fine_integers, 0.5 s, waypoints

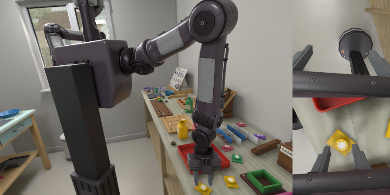R -12 -465 44, 0 0 -100, 33 -95 0, 42. L 443 256 406, 0 0 -100, 0 -100 0, 110. Base. Camera -499 -478 552, 87 39 -30, 38 -92 -10
-1200,-46484,4374,30971,5197,-74,4188,44294,25609,40599,-31410,0,29,11000,0,0,0

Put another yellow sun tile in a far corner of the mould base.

-1188,-46558,2105,30963,5197,-78,4188,44277,25600,40599,-31405,-2,46,11000,13,-12,1
